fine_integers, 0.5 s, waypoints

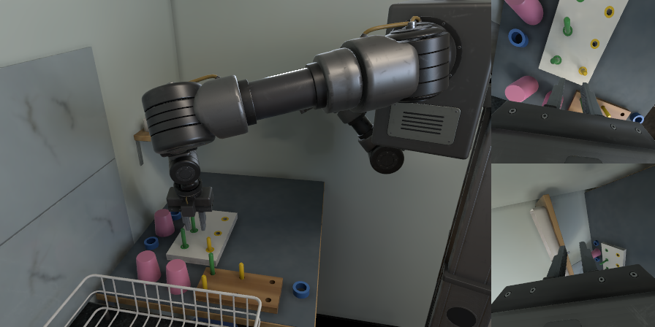R 522 -155 1172, 82 27 -50, -47 -15 -87, 25. L 537 292 965, 9 -17 -98, -88 -47 0, 31. Base. Camera -3 888 1531, 48 -76 -44, -86 -52 -3
52172,-15535,117213,-17668,12828,-7419,2515,53705,29224,96522,25958,-15624,2575,3101,0,0,0

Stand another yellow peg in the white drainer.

52166,-15564,117208,-17674,12829,-7428,2515,46034,36914,95486,26172,-15742,2051,3102,14,-1,-3
